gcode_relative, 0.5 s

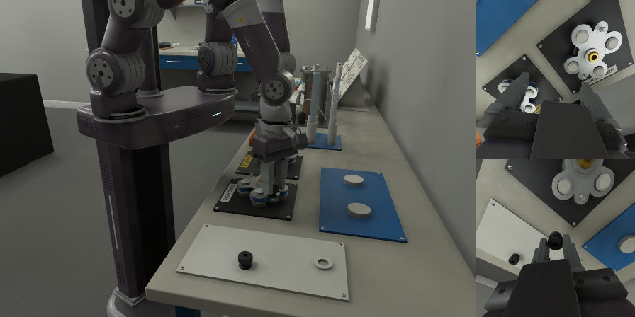R 427 -70 98, 0 0 -100, 29 96 0, 27. L 325 117 118, 0 -1 -100, -39 -92 1, 94. Base. Camera 773 -695 447, -54 76 -37, 81 58 1

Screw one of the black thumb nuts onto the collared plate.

T1 G91 G1 X-96.7 Y84.7 Z-5.2 A0.1 B0.1 C34.0 S15.2
T2 G91 G1 X-20.7 Y119.4 Z-0.2
